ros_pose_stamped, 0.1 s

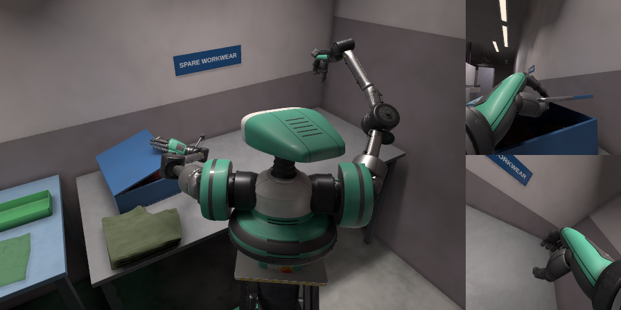R 674 -170 536, 25 4 -97, 92 30 25, 52, tips 15 13 124, 21 80 125, 4 81 125, -13 81 122, -27 83 109. L 592 583 204, 42 84 -33, 41 -50 -76, 29, tips 17 -44 121, 21 -56 126, 4 -120 123, -14 -118 118, -31 -110 98. Base. Camera -696 46 1003, 83 12 -55, 11 -99 -4
right_pose: {position: {x: 0.6744, y: -0.1700, z: 0.5362}, orientation: {x: 0.584, y: 0.802, z: 0.093, w: 0.090}}
right_gripper: {position: 0.0524}
right_thumb: {thumb_x: 0.0146, thumb_y: 0.0131, thumb_z: 0.1241}
right_index: {index_x: 0.0211, index_y: 0.0804, index_z: 0.1255}
right_middle: {middle_x: 0.0039, middle_y: 0.0807, middle_z: 0.1249}
right_ring: {ring_x: -0.0127, ring_y: 0.0808, ring_z: 0.1219}
right_little: {little_x: -0.0274, little_y: 0.0826, little_z: 0.1091}
left_pose: {position: {x: 0.5916, y: 0.5827, z: 0.2041}, orientation: {x: -0.814, y: -0.071, z: -0.300, w: 0.493}}
left_gripper: {position: 0.0286}
left_thumb: {thumb_x: 0.0173, thumb_y: -0.0442, thumb_z: 0.1210}
left_index: {index_x: 0.0212, index_y: -0.0556, index_z: 0.1258}
left_middle: {middle_x: 0.0042, middle_y: -0.1200, middle_z: 0.1230}
left_ring: {ring_x: -0.0136, ring_y: -0.1180, ring_z: 0.1177}
left_little: {little_x: -0.0311, little_y: -0.1101, little_z: 0.0983}
base: {forward: 0.0000, left: 0.0000, turn_left: 0.000}

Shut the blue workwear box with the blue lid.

right_pose: {position: {x: 0.6743, y: -0.1704, z: 0.5361}, orientation: {x: 0.584, y: 0.802, z: 0.093, w: 0.090}}
right_gripper: {position: 0.0523}
right_thumb: {thumb_x: 0.0148, thumb_y: 0.0136, thumb_z: 0.1248}
right_index: {index_x: 0.0212, index_y: 0.0804, index_z: 0.1255}
right_middle: {middle_x: 0.0038, middle_y: 0.0807, middle_z: 0.1249}
right_ring: {ring_x: -0.0121, ring_y: 0.0800, ring_z: 0.1221}
right_little: {little_x: -0.0274, little_y: 0.0827, little_z: 0.1091}
left_pose: {position: {x: 0.5926, y: 0.5801, z: 0.1946}, orientation: {x: -0.814, y: -0.066, z: -0.294, w: 0.497}}
left_gripper: {position: 0.0137}
left_thumb: {thumb_x: 0.0188, thumb_y: -0.0495, thumb_z: 0.1191}
left_index: {index_x: 0.0213, index_y: -0.0537, index_z: 0.1252}
left_ring: {ring_x: -0.0136, ring_y: -0.1179, ring_z: 0.1177}
left_little: {little_x: -0.0310, little_y: -0.1102, little_z: 0.0982}
base: {forward: 0.0000, left: -0.0001, turn_left: -0.001}
